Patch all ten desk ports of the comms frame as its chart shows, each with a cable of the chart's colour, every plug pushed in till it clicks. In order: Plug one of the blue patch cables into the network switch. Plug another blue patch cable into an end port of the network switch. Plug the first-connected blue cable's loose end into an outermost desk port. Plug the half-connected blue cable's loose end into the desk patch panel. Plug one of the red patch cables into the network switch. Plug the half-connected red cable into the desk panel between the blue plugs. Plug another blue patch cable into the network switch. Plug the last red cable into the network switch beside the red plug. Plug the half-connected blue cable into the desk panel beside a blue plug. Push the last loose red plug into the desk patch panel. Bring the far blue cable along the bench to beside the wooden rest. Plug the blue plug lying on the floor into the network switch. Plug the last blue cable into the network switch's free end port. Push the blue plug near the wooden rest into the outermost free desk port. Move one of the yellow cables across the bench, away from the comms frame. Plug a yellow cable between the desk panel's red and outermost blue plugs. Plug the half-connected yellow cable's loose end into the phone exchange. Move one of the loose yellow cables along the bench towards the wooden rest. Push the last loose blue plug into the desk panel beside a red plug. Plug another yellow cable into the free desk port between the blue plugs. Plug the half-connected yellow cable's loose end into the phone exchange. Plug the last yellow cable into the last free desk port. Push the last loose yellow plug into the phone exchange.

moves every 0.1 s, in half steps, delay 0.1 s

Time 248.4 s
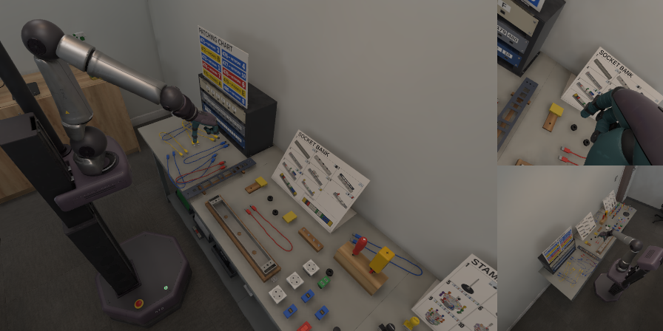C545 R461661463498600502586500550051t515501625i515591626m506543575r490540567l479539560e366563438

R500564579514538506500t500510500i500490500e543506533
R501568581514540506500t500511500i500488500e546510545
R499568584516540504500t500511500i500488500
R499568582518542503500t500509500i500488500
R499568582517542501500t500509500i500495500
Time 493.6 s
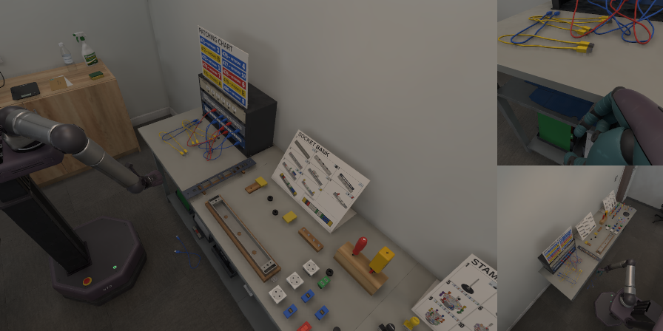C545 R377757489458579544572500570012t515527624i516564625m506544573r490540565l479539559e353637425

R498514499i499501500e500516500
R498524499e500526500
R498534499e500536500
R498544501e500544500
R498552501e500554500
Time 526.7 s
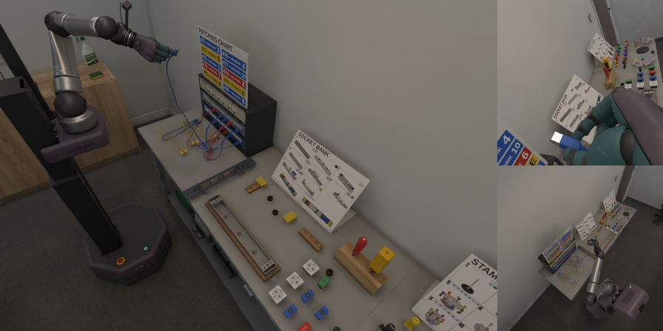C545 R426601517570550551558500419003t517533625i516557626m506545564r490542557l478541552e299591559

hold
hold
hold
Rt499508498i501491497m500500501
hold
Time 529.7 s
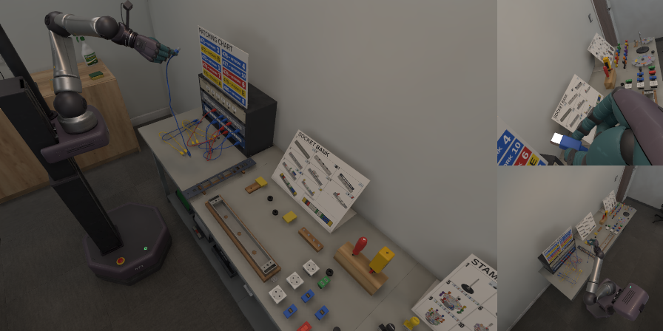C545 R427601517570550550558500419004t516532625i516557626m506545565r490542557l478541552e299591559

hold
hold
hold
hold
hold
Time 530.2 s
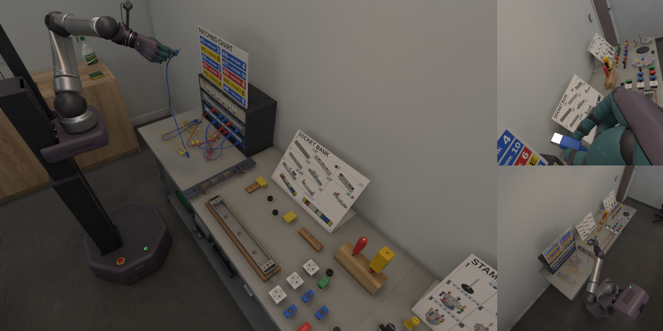C545 R427601517570550550558500419004t516532625i516557626m506545565r490542557l478541552e299591559

hold
hold
hold
hold
hold
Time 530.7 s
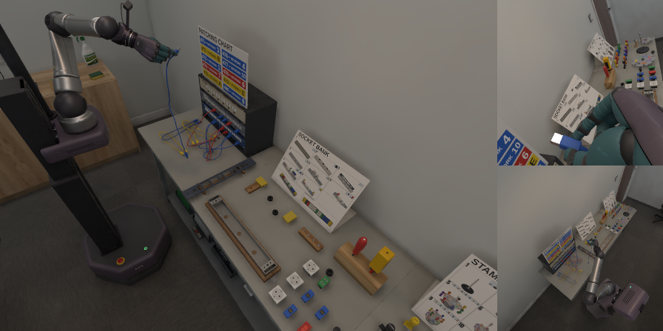C545 R427601517570550550558500419004t516532625i516557626m506545565r490542557l478541552e299591559

hold
hold
hold
hold
hold
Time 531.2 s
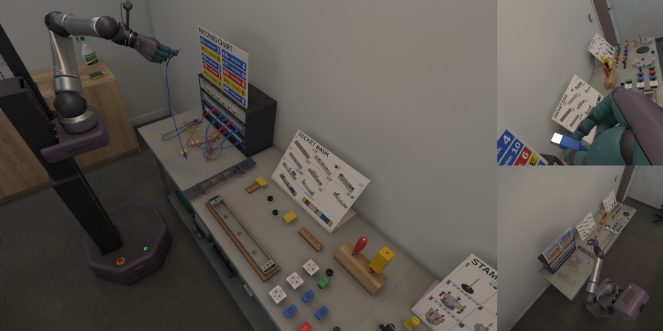C545 R427601517570550550558500419004t516532625i516557626m506545565r490542557l478541552e299591559

hold
hold
hold
hold
hold
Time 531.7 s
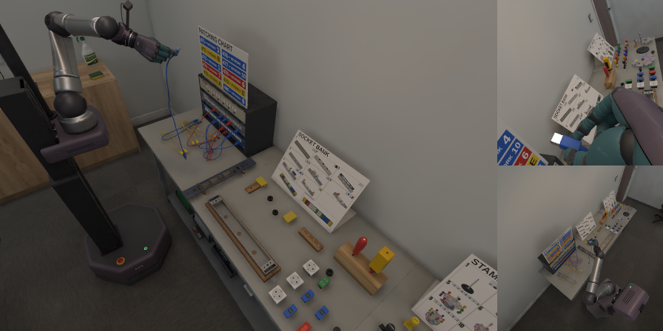C545 R427601517570550550558500419004t516532625i516557626m506545565r490542557l478541552e299591559

hold
hold
hold
hold
hold
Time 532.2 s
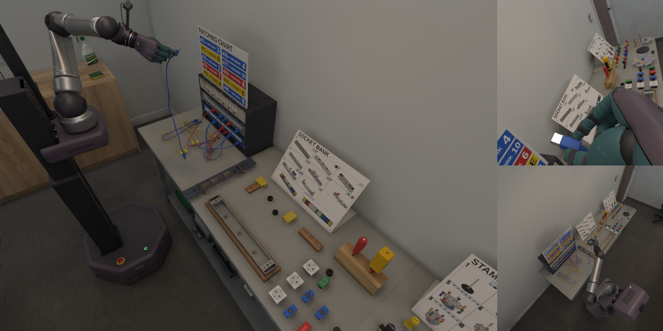C545 R427601517570550550558500419004t516532625i516557626m506545565r490542557l478541552e299591559

hold
hold
hold
hold
hold
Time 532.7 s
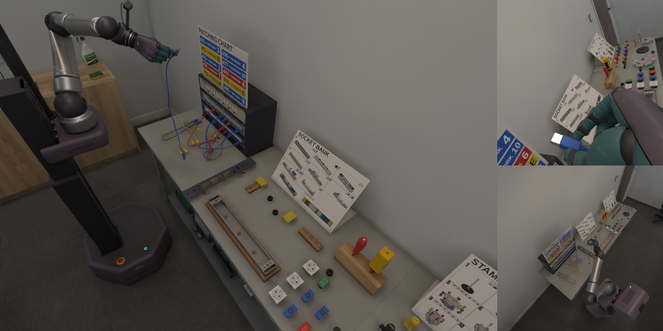C545 R427601517570550550558500419004t516532625i516557626m506545565r490542557l478541552e299591559

hold
hold
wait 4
R506504492
R514508485
R526516476
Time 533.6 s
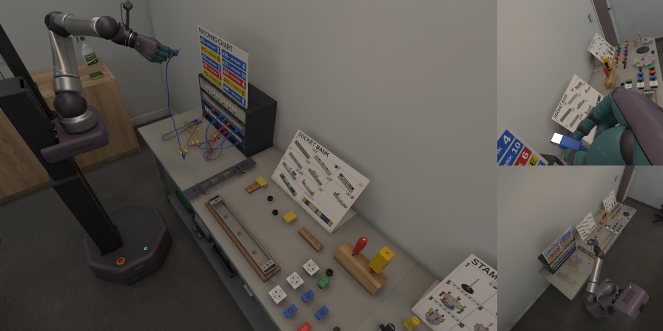C545 R427601517570550550558500419004t516532625i516557626m506545565r490542557l478541552e299591559

R534520467
R541528463501500502500
R543536462499498502500
R540548465
R533556470
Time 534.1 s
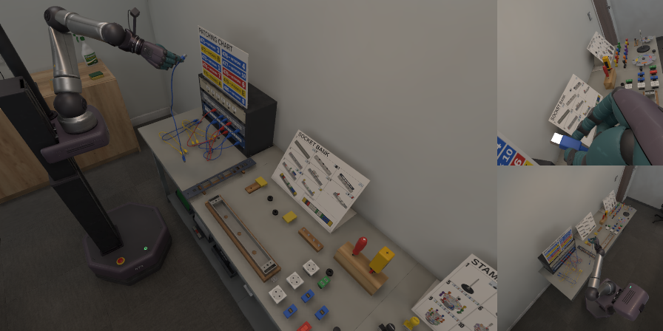C545 R434606512569551551559500419004t516532625i516557626m506545565r490542557l478541552e306584553

R520564482499500502500t502510497i502490496l501500500
R506568492t501508498i501492497m500500499
R492570507499502502500
R484568517499502502500
R477564528497500503500
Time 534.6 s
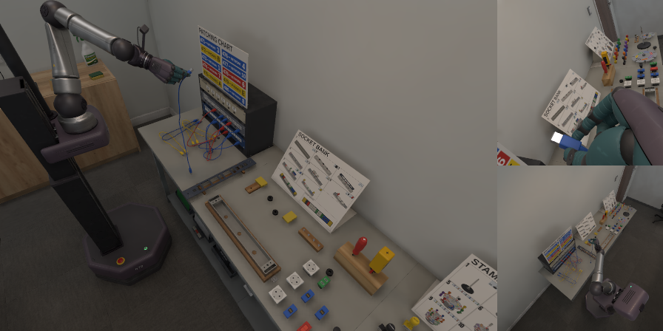C545 R438620509568552551559500420004t517532625i516557626m506545564r490542557l478541552e309577545

R474560533497500503500
R472556533497500503500
R474552533497500505500
R475546530
R479542527
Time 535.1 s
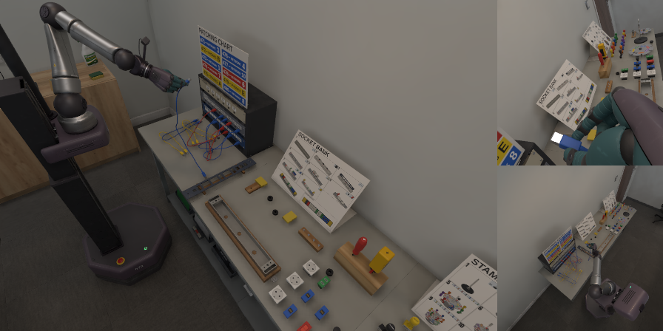C545 R433633516567555549559500419004t517532625i516557626m506545564r490542557l478541552e305580548

R481536522499500502500
R485530519
R487522514499500502500
R490516509
R493510504
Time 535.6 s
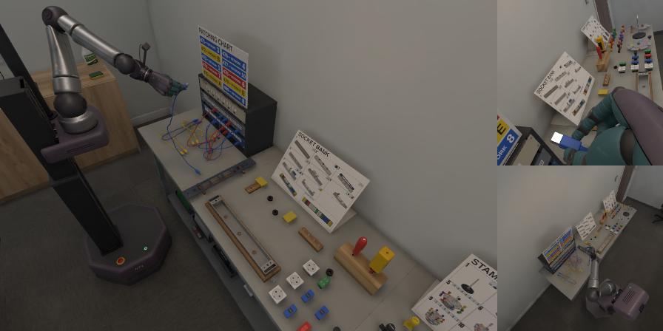C545 R429641521566557549559500419004t517532625i516557626m506545564r490542557l478541552e302585553

hold
hold
hold
hold
hold
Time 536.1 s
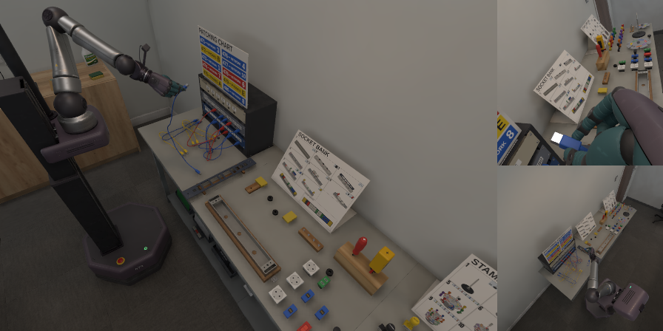C545 R428642522566557549559500419004t517532625i516557626m506545564r490542557l478541552e302585554

R499500496
hold
hold
hold
hold
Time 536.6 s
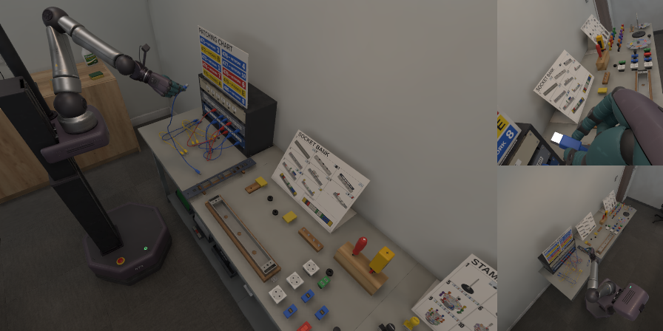C545 R428642522566557549559500419004t517532625i516557626m506545564r490542557l478541552e302586554

hold
hold
hold
hold
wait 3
R495510510
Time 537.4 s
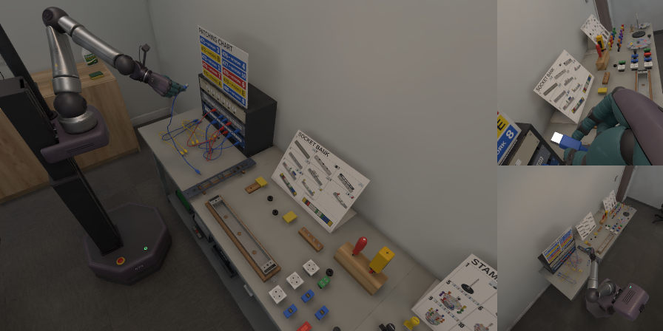C545 R428642522566557549559500419004t517532625i516557626m506545564r490542557l478541552e302586554

R491522526499500502500
R483542549497500503500
R479554564495500506500
R477566578495500506500
R475570585496500507500
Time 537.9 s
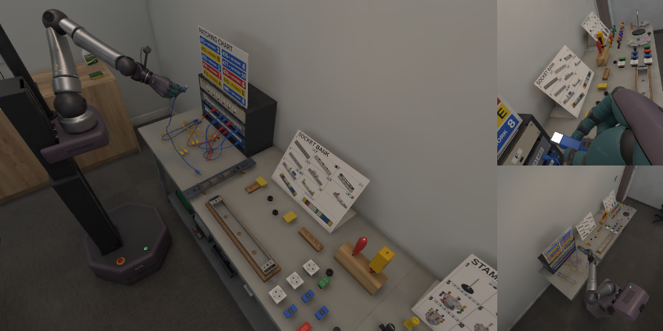C545 R426648529565559548559500419004t517532625i516557626m506545564r490542557l478541552e298589557

R473572587496500507500
R473572587496500507500
R473574585496500507500
R473576585496500507500
R473576585496500507500
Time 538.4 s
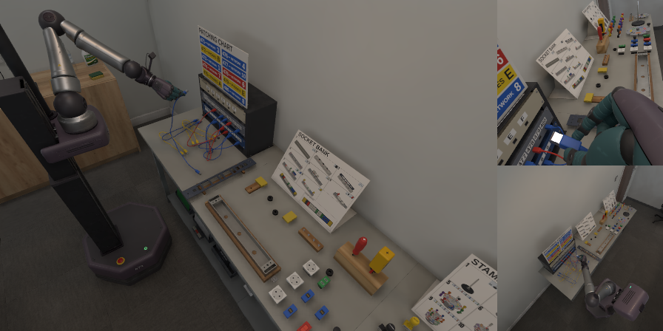C545 R420664548562564545559500419004t517532625i516557626m506545564r490542557l478541552e295589556

R473576585496500507500e523508514
R475576585494498508500e522518525
R475578585e524526531
R477578584496498507500e529528533
R479580583496500507500
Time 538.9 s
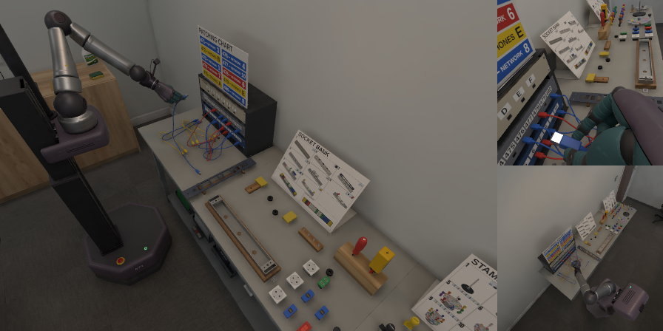C545 R414683569559569543559500419004t517532625i516557626m506545564r490542557l478541552e301592560

R486584579494500508500
R497590574496500507500
R509594566496500507500
R518596561496500507500e550570550
R525598557496500507500t500510497i502490497
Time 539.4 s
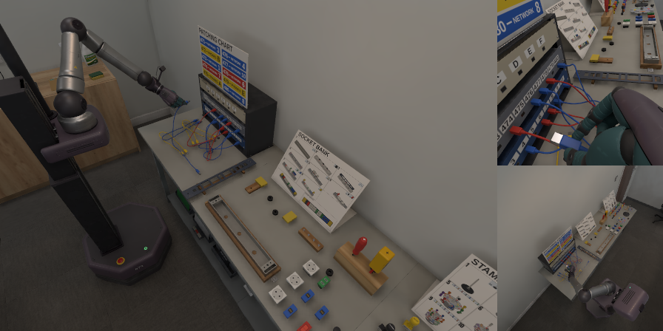C545 R412700585555573540559500419004t517532625i516557626m506545564r490542557l478541552e308600568

R528598554496500507500i502491497
R535598550496502507500t500508498i501492498
R543596546496504507500t500510497i501490496
R554592536496508507500t501511497i502488496r500501499e583580521
R560582526496510507500t501513496i502487495m500500499l500500499
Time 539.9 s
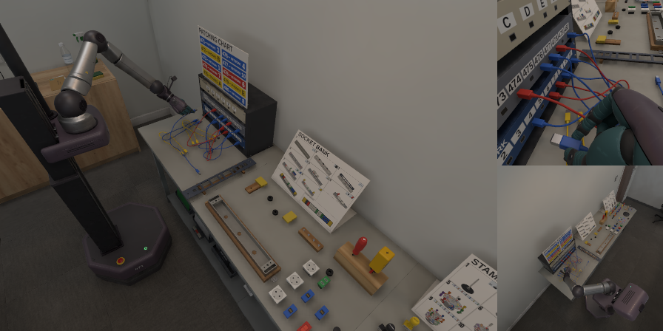C545 R419722597552577537558500418003t516533625i516557626m506545564r490542557l478541552e323616577

R563570517497510505500t501514496i502486495
R560556514497510505500t501513496i502487495r500500499
R554544513499508502500t500508498i501492497
R546532514499506502500
R536522515m500500501r500500501l501500501
